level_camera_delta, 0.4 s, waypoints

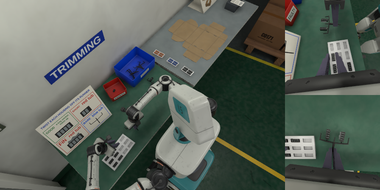R -102 1288 435, 0 100 0, 71 1 71, 6. L -232 1265 318, 28 88 38, 81 0 -59, 23. Base. Camera 2141, -4 88 47, 100 4 0

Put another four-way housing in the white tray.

R488498510500429500494 L510495520499518501500 B500500500
